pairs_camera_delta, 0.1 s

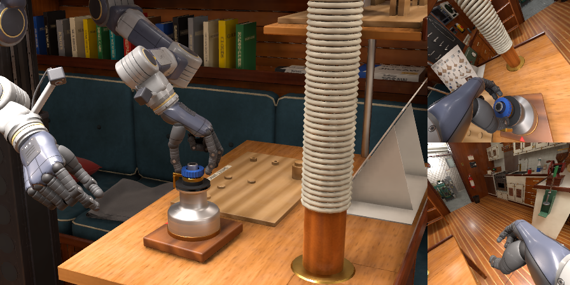R -190 87 942, 71 65 25, 6 30 -95, 20, tips 15 23 124, 15 71 125, 6 43 74, -10 41 66, -21 39 59. L -41 51 1241, 1 96 28, -100 -1 6, 48, tips 14 -15 125, 24 -78 125, 7 -78 125, -10 -40 66, -22 -39 59. Base. Camera 1440, -1 -96 -29

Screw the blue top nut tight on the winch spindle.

R: position x=+0 y=+0 z=+0 grip=-1 thumb thumb_x=+0 thumb_y=+0 thumb_z=+0 index index_x=+0 index_y=+0 index_z=+0 middle middle_x=+0 middle_y=+0 middle_z=+1 ring ring_x=+0 ring_y=+0 ring_z=+0 little little_x=+0 little_y=+0 little_z=+0 | L: position x=-1 y=-1 z=+1 rotation rx=+0.3 ry=-23.2 rz=-7.1 grip=-1 thumb thumb_x=+0 thumb_y=+0 thumb_z=+0 index index_x=+0 index_y=+0 index_z=+0 middle middle_x=+0 middle_y=+0 middle_z=+0 ring ring_x=+0 ring_y=+0 ring_z=+0 little little_x=+0 little_y=+0 little_z=+0 | base forward=+0 left=+0 turn_left=+0.0
